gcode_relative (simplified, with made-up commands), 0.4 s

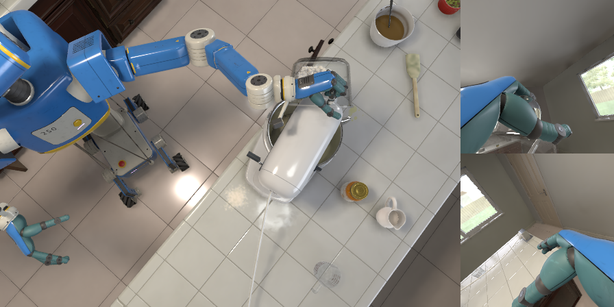R 477 -110 328, 49 77 -40, 77 -60 -21, 96, tips 15 -12 123, 21 106 124, 4 106 125. L 614 712 457, 70 60 -38, 3 -56 -83, 21, tips 41 -1 122, 17 -36 63, 5 -38 62. Base. Camera 664 318 1229, -13 9 -99, 57 82 0

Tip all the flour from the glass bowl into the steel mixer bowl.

T2 G91 G1 X7.5 Y-6.3 Z0.4 A1.9 B2.6 C0.1 S24.8
